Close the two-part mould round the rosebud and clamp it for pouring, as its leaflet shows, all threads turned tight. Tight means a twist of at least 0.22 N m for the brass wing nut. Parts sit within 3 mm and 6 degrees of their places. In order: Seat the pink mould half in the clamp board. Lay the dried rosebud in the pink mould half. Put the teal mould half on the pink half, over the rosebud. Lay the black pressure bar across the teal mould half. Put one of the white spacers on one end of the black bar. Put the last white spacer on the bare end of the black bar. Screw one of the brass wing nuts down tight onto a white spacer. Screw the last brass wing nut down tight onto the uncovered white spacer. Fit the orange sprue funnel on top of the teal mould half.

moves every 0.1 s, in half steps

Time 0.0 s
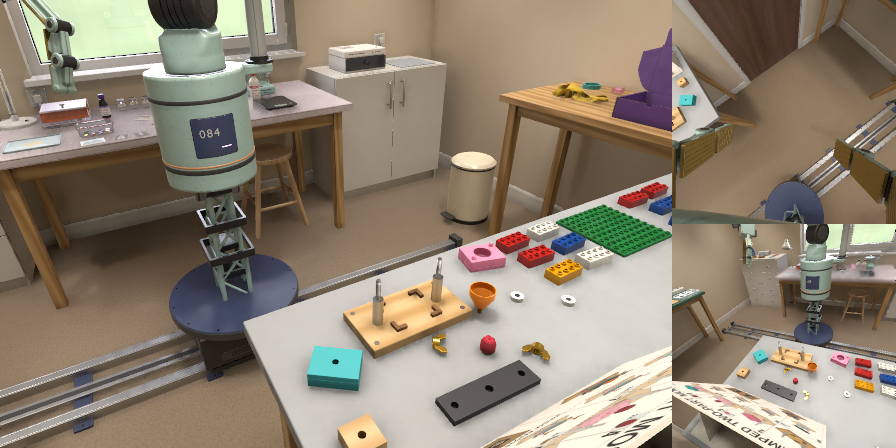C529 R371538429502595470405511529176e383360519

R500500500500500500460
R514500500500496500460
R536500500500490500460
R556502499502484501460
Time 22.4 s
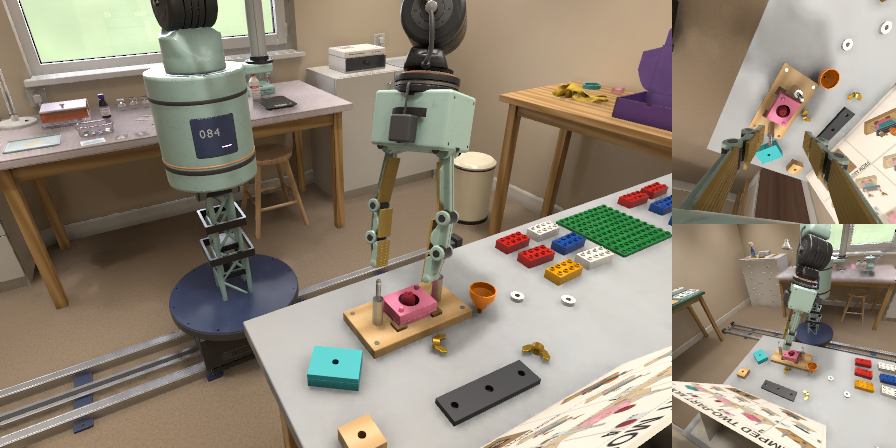C529 R524592386488593467577488438076e484424474

R446448461494536459500
R439476454501536460500
R440490457505534460500
R451496462508530467500
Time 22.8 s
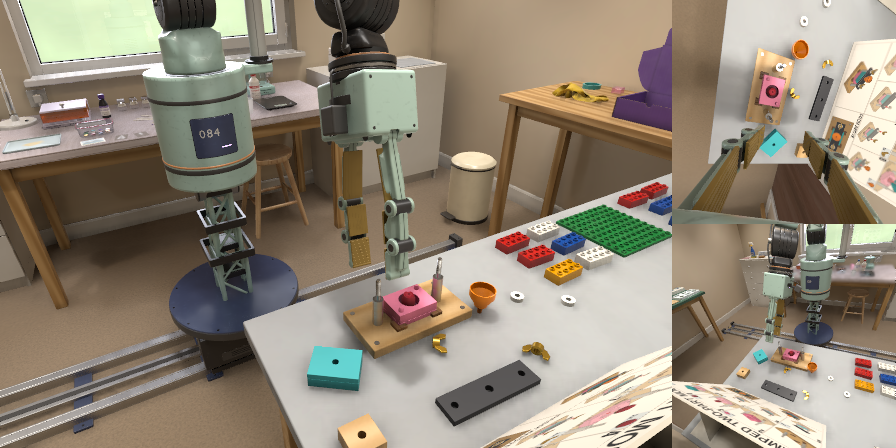C529 R512585377506594466552468421077e467414469

R460498470510524475500
R468500476509518480500
R468502476509518480500
R465504474512520479500
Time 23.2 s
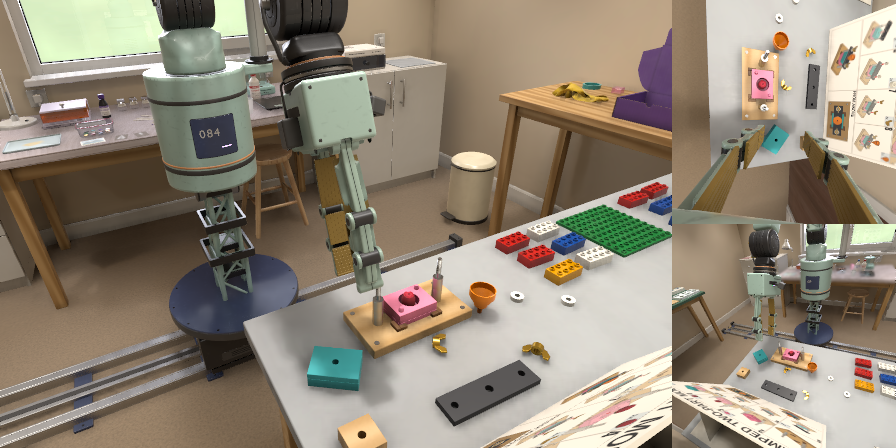C529 R504585372516594470533466412077e456414464

R464506471516522480500
R462510470519524479500
R459526468522528479500
R456544465528532476500
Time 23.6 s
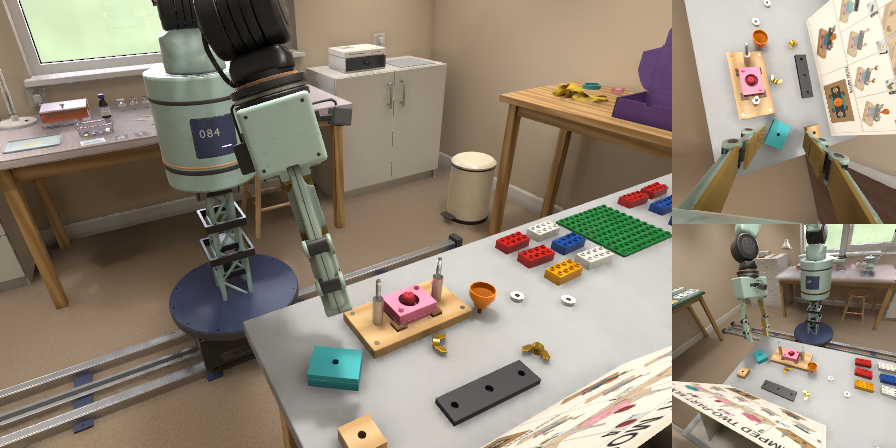C529 R495589365526594480508477403077e446418455

R464570471533534479500
R479584481533532484500
R494582491524524490500
R499570497513516495500
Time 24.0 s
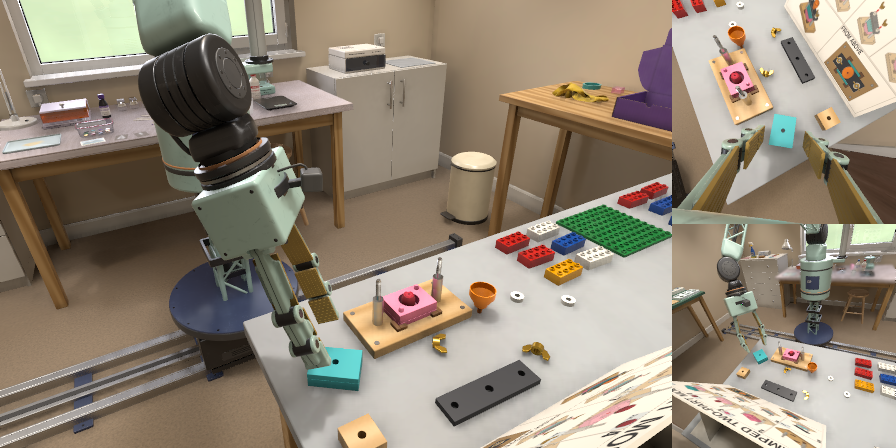C529 R491605361533594495487499401077e440436442

R500540500506508499500
hold
R500502500498500499500
hold
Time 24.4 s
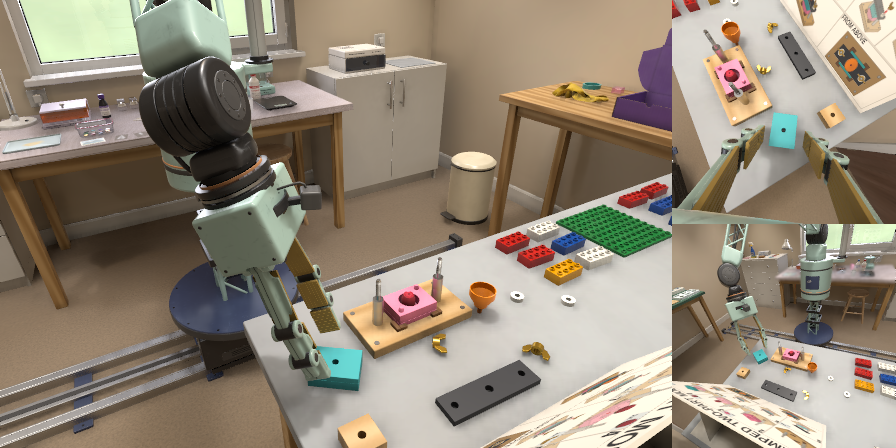C529 R491608361534594495485500401077e440440440

hold
R506518502
R513536502
R517546500
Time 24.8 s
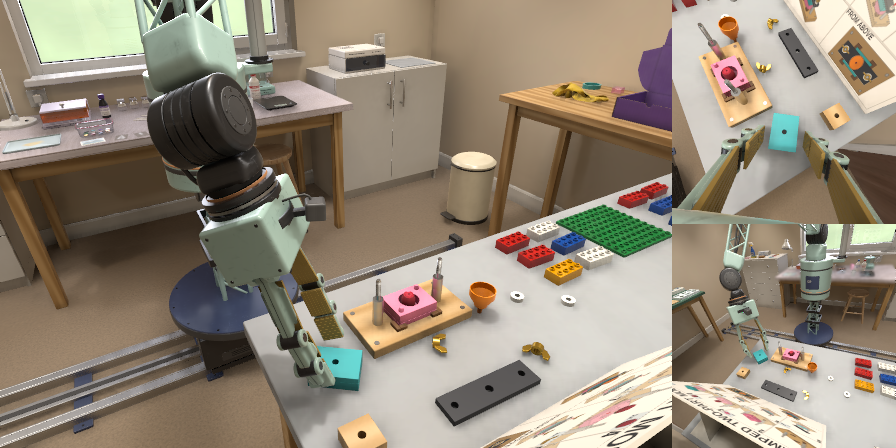C529 R493613361534594495485501401077e441443439

R514536497
R506518499
hold
R500498500
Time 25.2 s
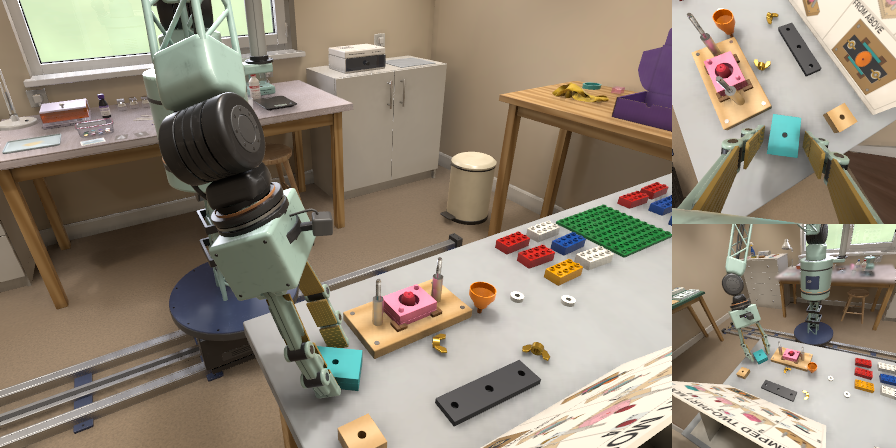C529 R494617361534594495485500401077e442447437

R501500498500500500469
hold
hold
hold
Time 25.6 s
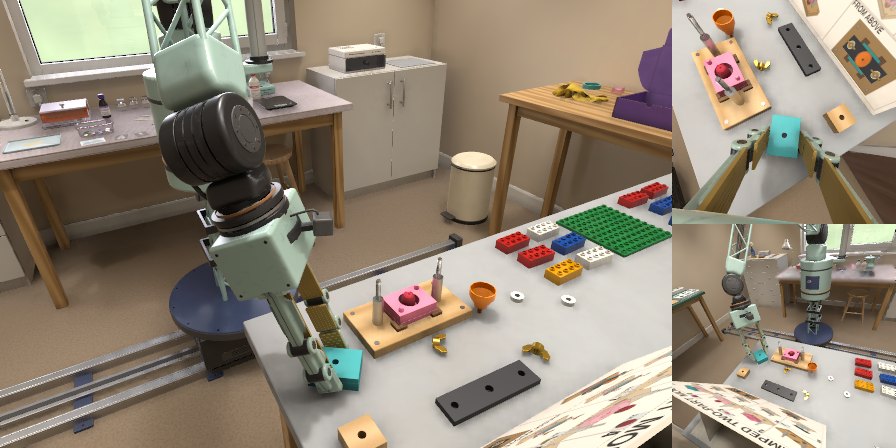C529 R494617361534594495485500401053e442447437

hold
hold
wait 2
R500472500500498500494
R500440500500496500500
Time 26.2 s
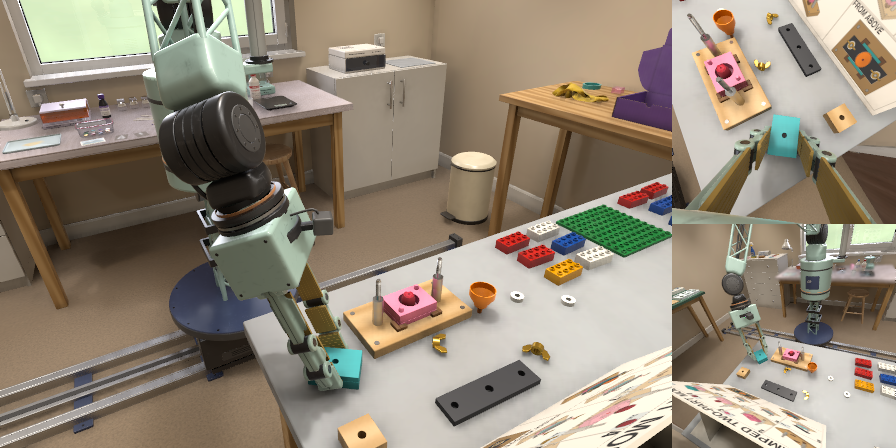C529 R494616361534594495485500401051e442446438

R499406502500488500500
R501394503502480501500
R509398508502476501500
R520410516502474501500
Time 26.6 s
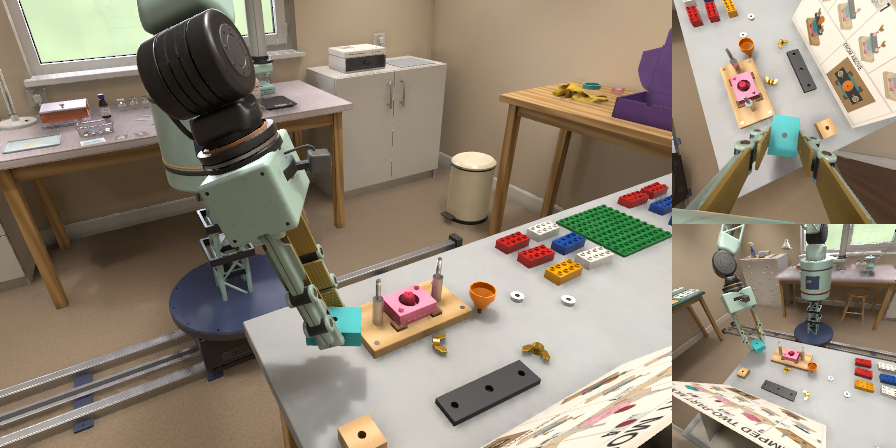C529 R495595361534594498497499400050e440433444

R545444537502472501500
R565470558503470499500
R585490574503466499500
R590498580503464499500
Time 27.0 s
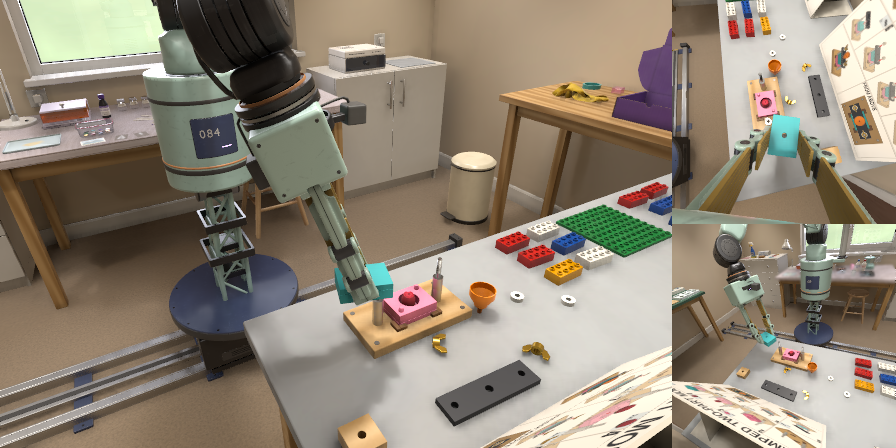C529 R507586372533594506519500402050e447428449

R585506574503468499500
R573518566503472499500
R551544546501476498500
R531568528501480498500
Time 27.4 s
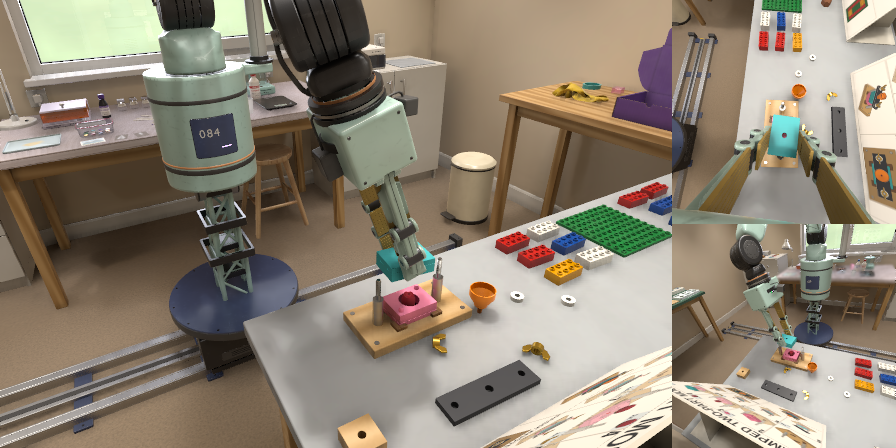C529 R522590386530595513539500408050e459431453

R514574512502486497500
R503560502502492497500
R498534499
R498512499498500499500
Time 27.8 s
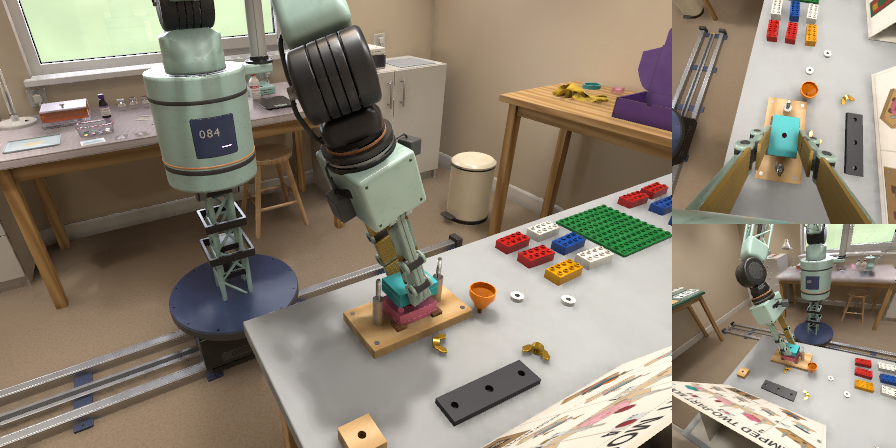C529 R524603387530594517546501411050e462441448

hold
hold
R500502500
R500504500
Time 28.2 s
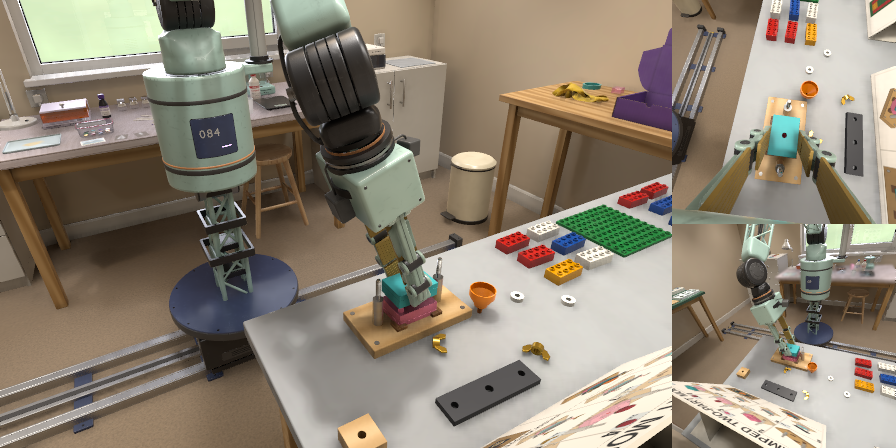C529 R524603387530594516546501411050e462440449

R500510500
R498512499
R498514499
R500512500
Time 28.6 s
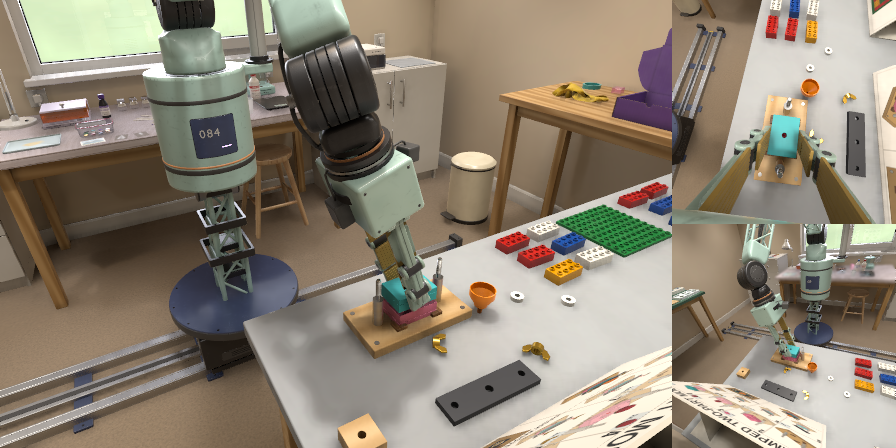C529 R524605387530594516546500411050e462442448

R499510502
hold
hold
hold
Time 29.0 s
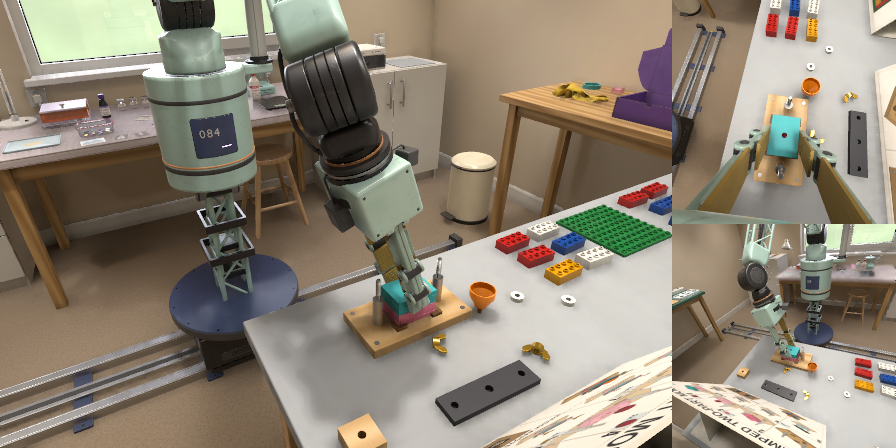C529 R524606387530594516546500411052e462442448

R502502501500500500514
hold
hold
hold
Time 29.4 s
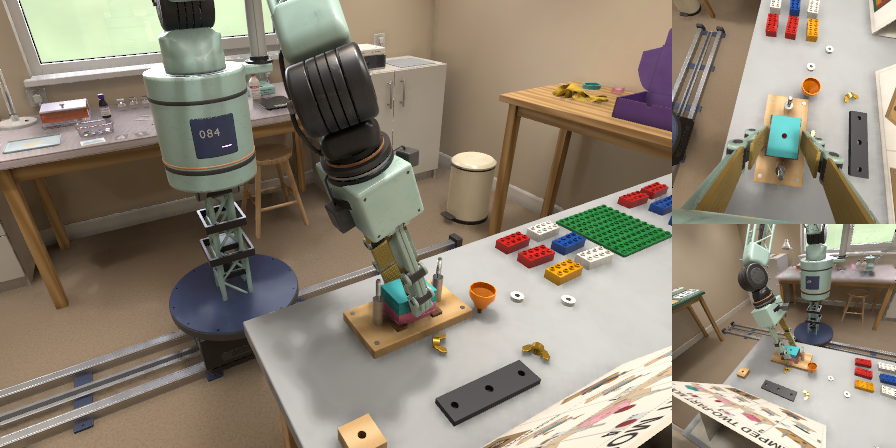C529 R524607387530594516546500411066e462443448

hold
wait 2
R500470500
R499442497500500500494
R504428491
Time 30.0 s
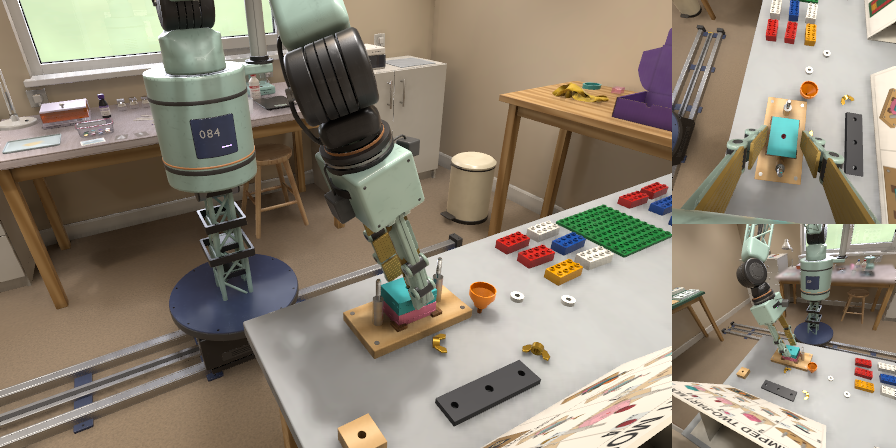C529 R524601387530594516545500411064e461438449

R512444479
R526468455
R535486430
R548502407501502498500
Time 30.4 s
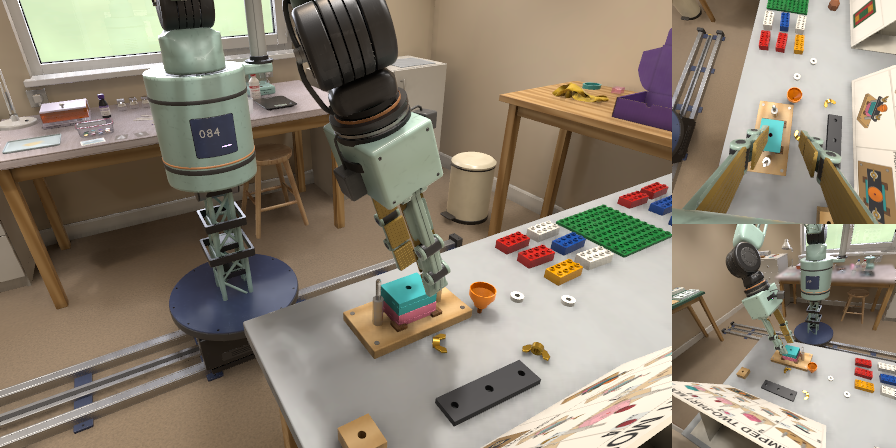C529 R527592381530594516546500411060e462440449

R555504397
R552502402499504494500
R547506409
R541510421497504493500
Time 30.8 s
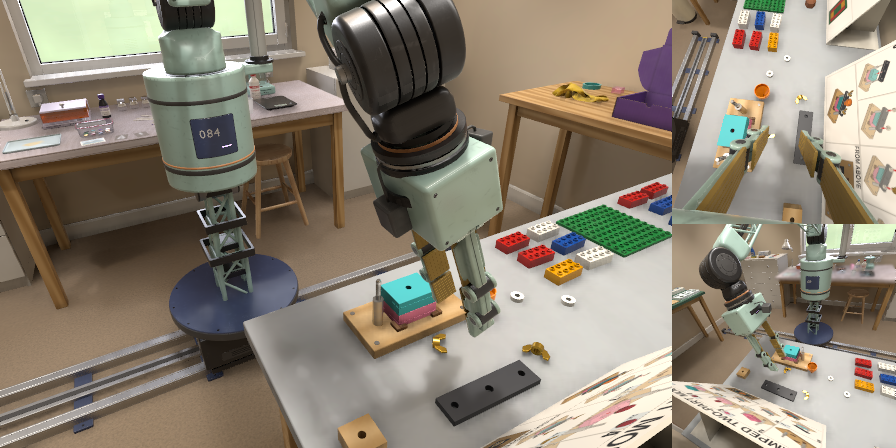C529 R539592359530594518545502411060e466464440

R538520434
R529540454496504495500
R520566477
R512582493
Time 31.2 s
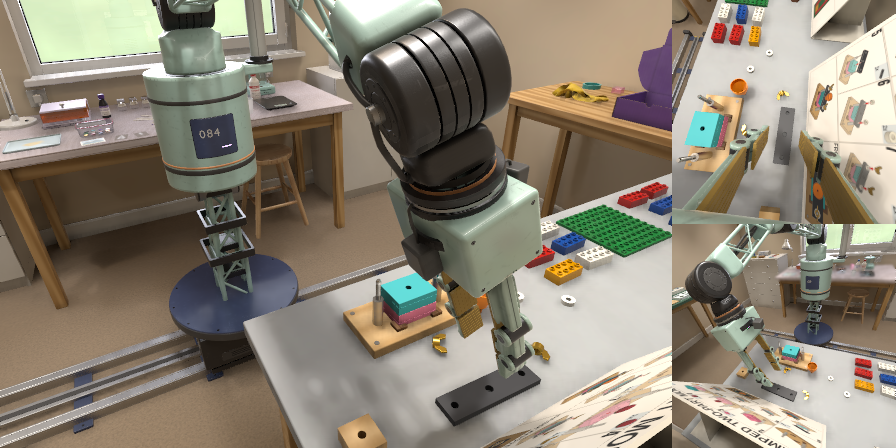C529 R544599349531594517543502410060e468486436

R508578498498502496500
R504556501
R503526499
hold
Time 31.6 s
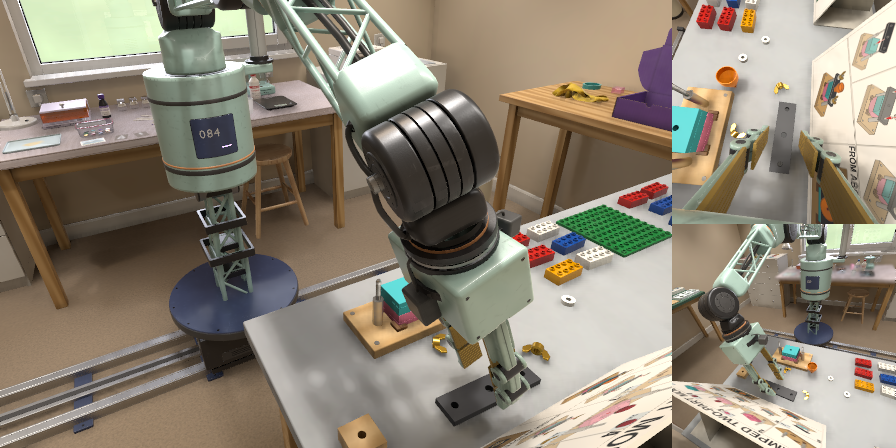C529 R546611349532593516543501410060e468494435

hold
R500502500
hold
R500502500
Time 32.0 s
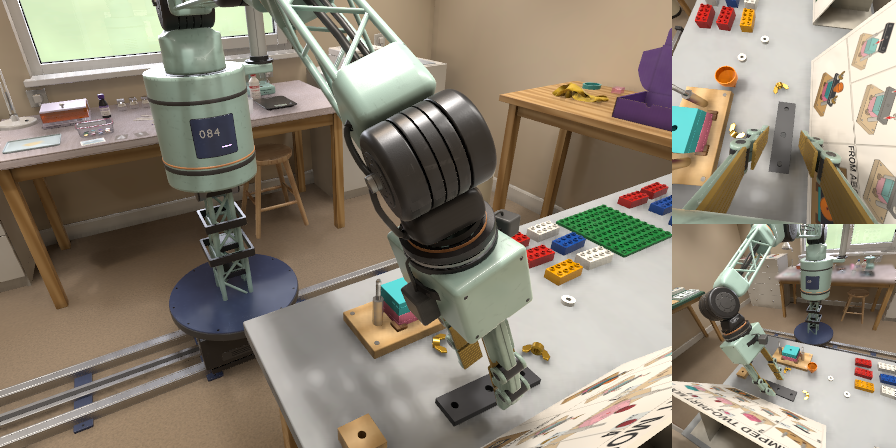C529 R546611349533593516543500409060e468493435

R503512502
R508526506
R510530507
R508526506
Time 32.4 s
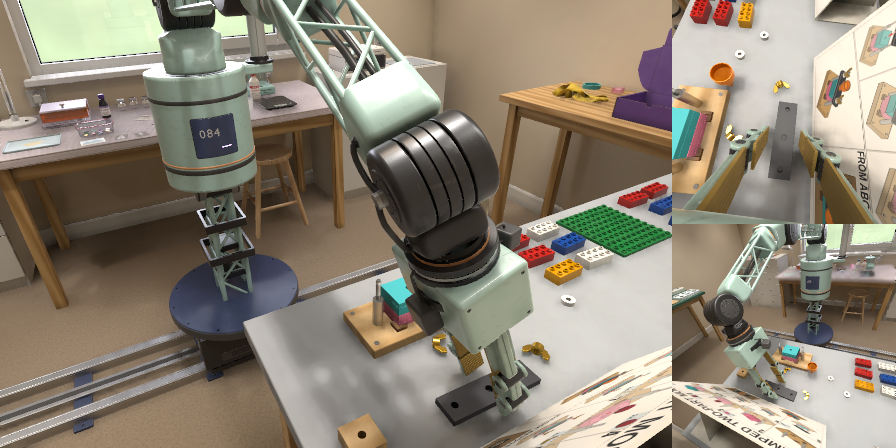C529 R547616350532593516543501410060e469496435

R504512501
hold
R500500500
R499500502500500500473
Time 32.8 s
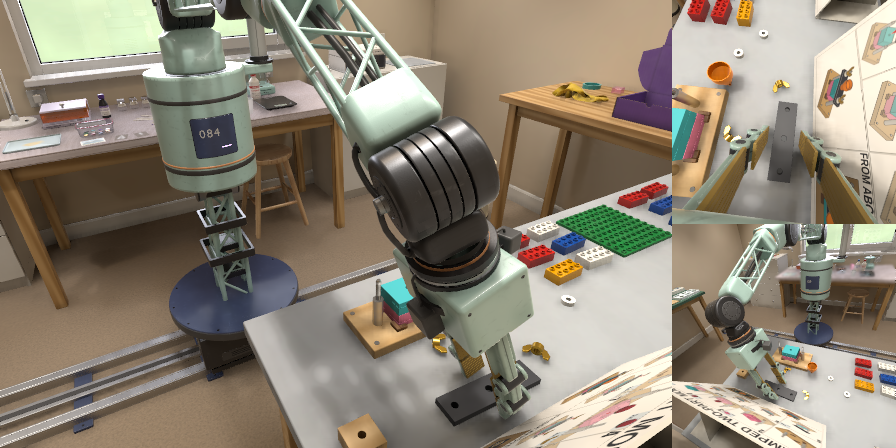C529 R547617350533593516543500410060e470497435

hold
hold
hold
hold
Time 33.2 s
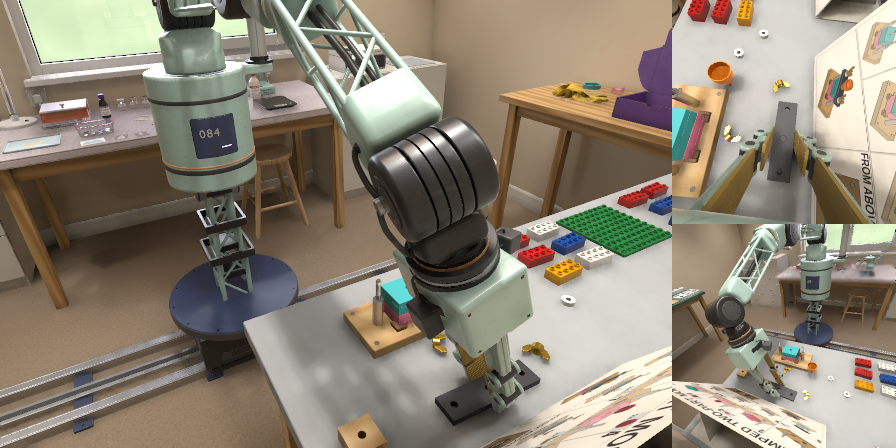C529 R547617350533593516543500410039e470497435

hold
hold
R501500498500500500491
hold
hold
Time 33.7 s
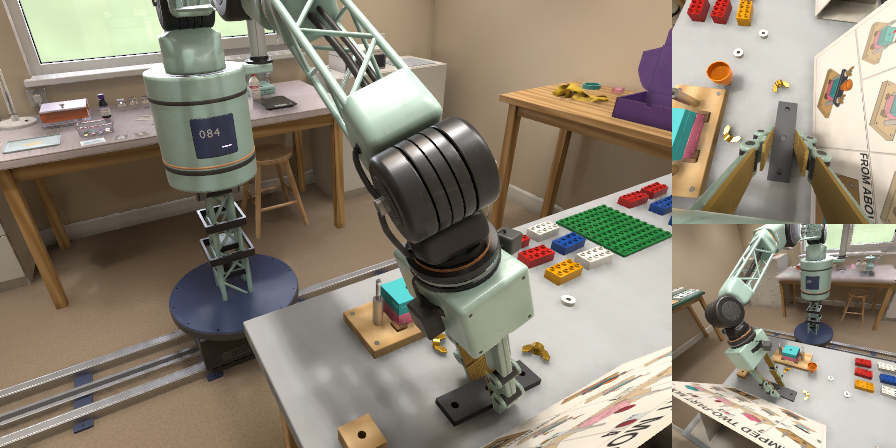C529 R547617350533593516543500410039e470498435

hold
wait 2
R500474500
R499446502
R498416503500498500500
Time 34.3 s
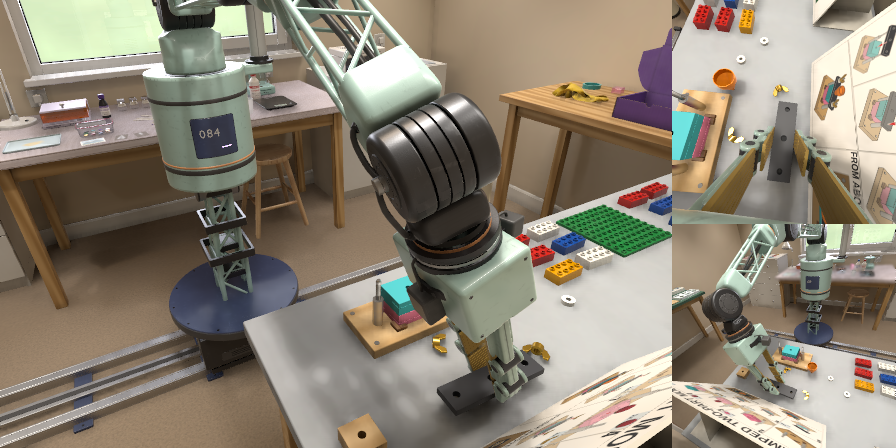C529 R547610350533593515542500409039e469493436

R496410507
R487416523
R475430544502498501500
R462454564
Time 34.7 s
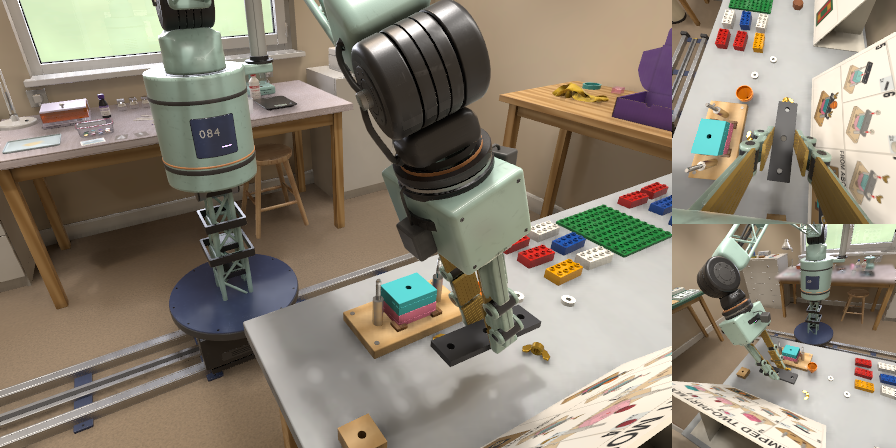C529 R544594356534593515543499410039e468471439

R453472577
R448478588503496502500
R443480594
R446480594504496505500
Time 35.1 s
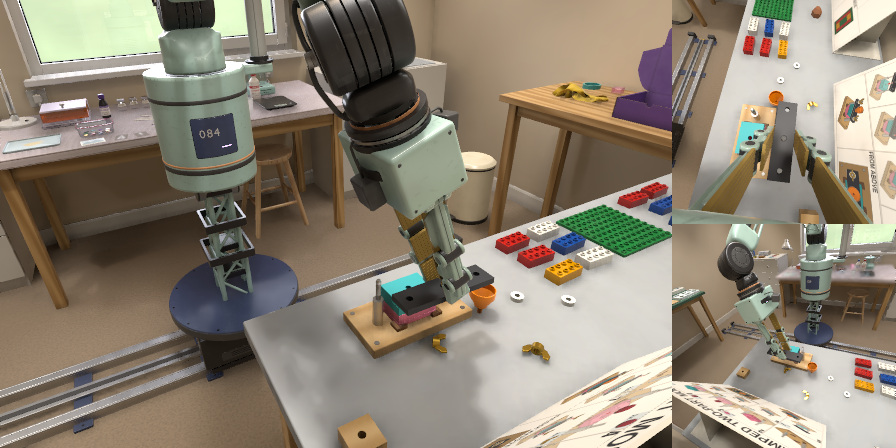C529 R533590375534593514544497410039e462444447

R452484586
R462496566
R473510547507496504500
R486514524
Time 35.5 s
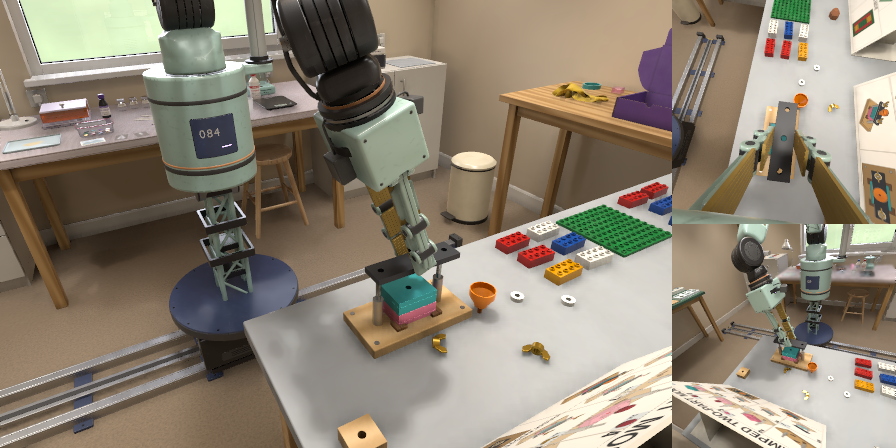C529 R526589387533593515545499411039e459431453

R494508508
hold
hold
hold
R500502500
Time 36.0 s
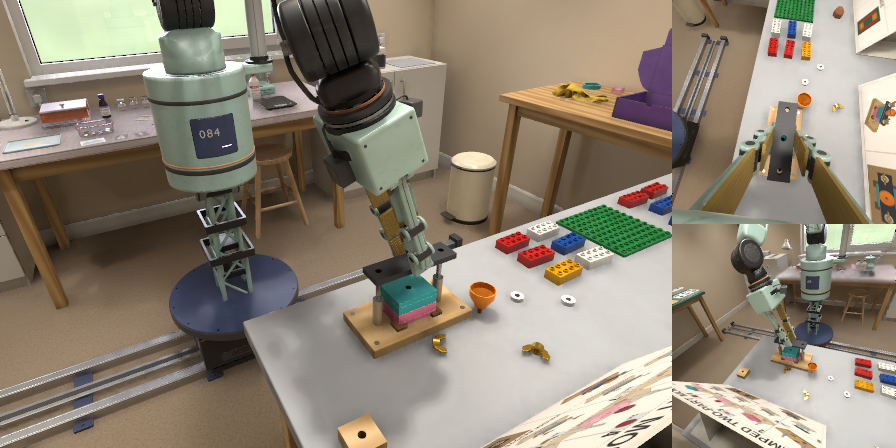C529 R525590388532593517545501411039e459432452

R500506500
R500508500
R500510500
R500510500
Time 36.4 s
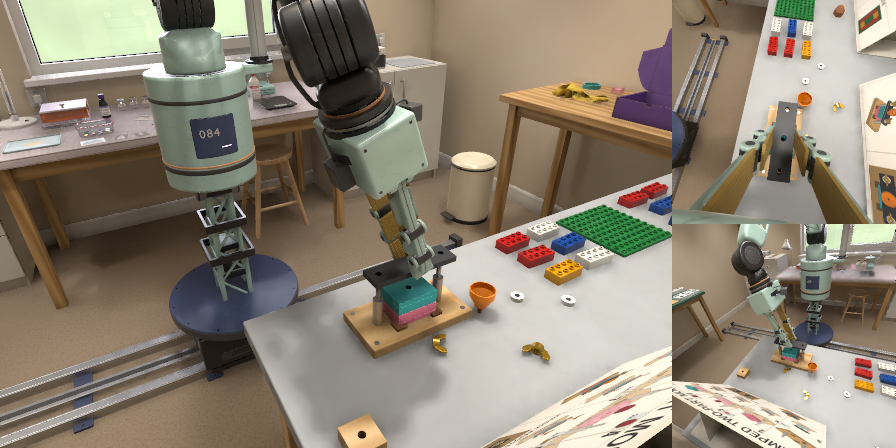C529 R525592388532593517545501411039e460433452

R500510500
R500510500
R500510500
R500510500
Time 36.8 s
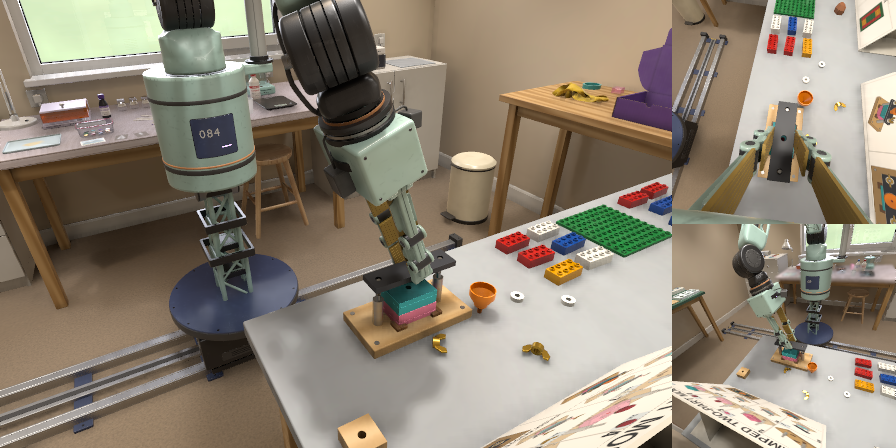C529 R525594388532593517545501411039e460435451

R500510500
R500510500
R500512500
R500510500
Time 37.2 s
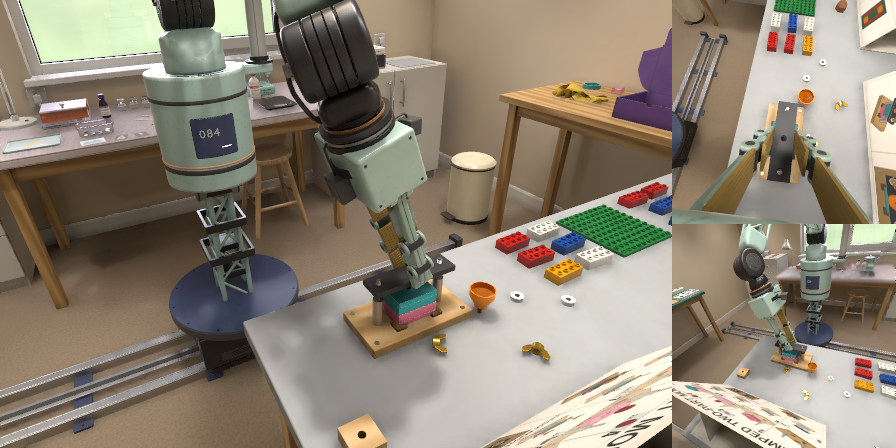C529 R525596388532593517545501411039e460436450

R500510500
R500510500
R500510500
R500510500
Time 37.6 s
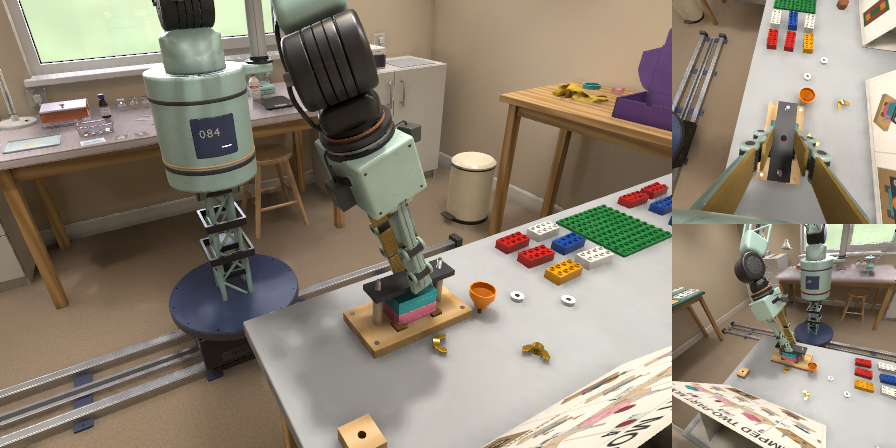C529 R525599388532593517545501411039e461438450

R500510500
R500510500
R500510500
hold
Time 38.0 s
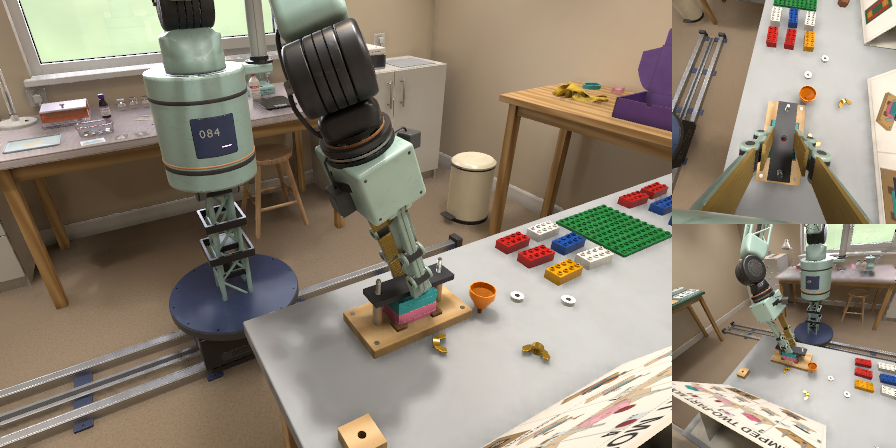C529 R525601388532593517545501411039e461439449

hold
hold
hold
R500502500500500500511
hold
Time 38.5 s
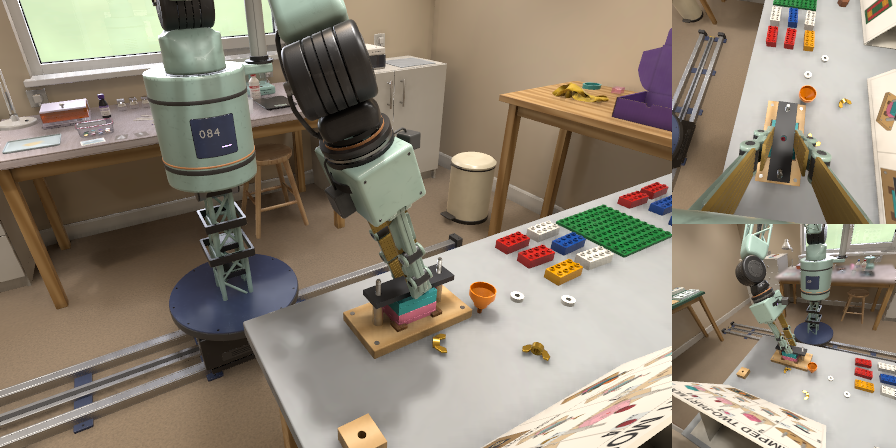C529 R525601388532593517545501411043e461439449

hold
R500502500
hold
hold
R504474501500500500489
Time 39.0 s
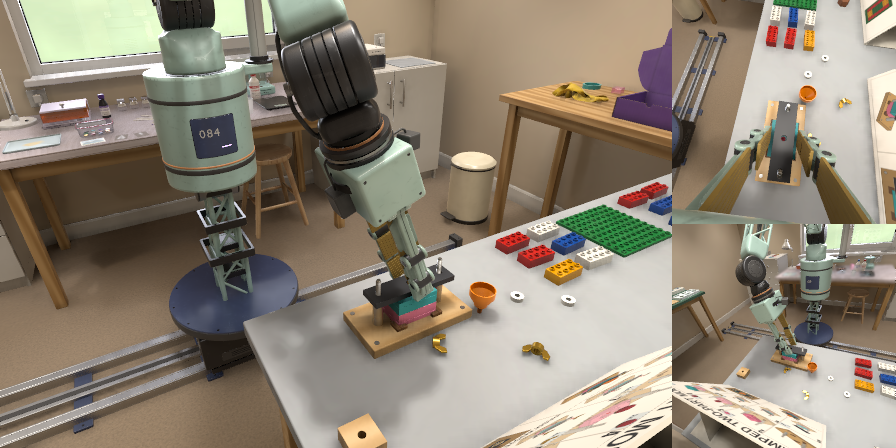C529 R525601388532593517545501411051e461439449

R514446505500502500500
R539428510499508502500
R566436516499516502500
R597460524499522502500
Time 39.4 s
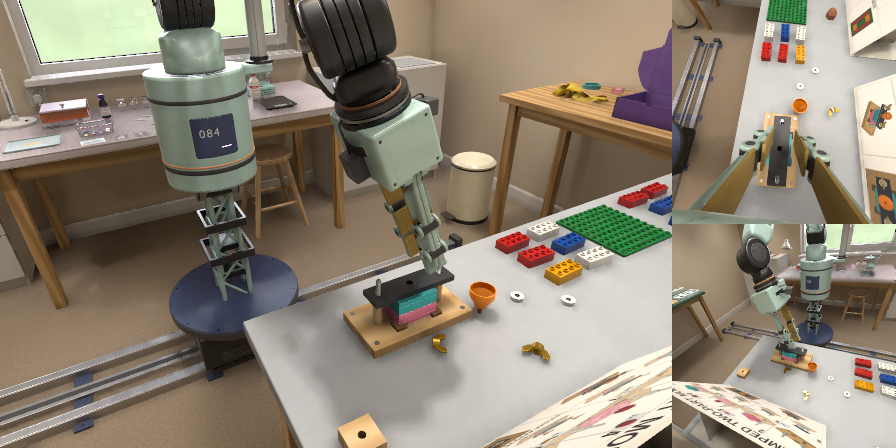C529 R530590389532593515542500409040e464431455

R614480528500528500500
R624498531500532500500
R621510529500532500500
R609528528498532499500
